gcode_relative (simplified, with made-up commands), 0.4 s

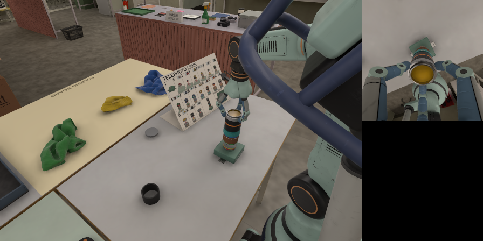R 289 -136 208, 1 0 -100, -85 -53 0, 55, tips 0 -36 145, 30 18 145, -30 18 145. Base. Camera 38 500 701, 49 -62 -62, -80 -60 -4

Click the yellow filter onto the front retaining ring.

G91 G1 X-0.1 Y0.0 Z-9.4 A0.0 B0.0 C0.0 S40.2
M100 (index) -0.1 -1.4 0.5
M100 (middle) -1.5 -1.0 1.3
